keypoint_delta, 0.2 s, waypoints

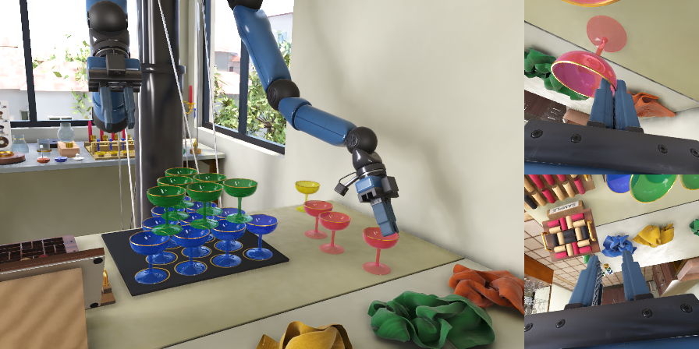R -261 98 771, 24 84 -49, 90 -1 43, 28. L 304 333 879, 24 81 -54, 76 19 62, 6. Base. Camera 1070, 1 24 97, 100 -4 0

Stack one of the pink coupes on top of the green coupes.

R500500500 L500495501494500496504502503 B500500500
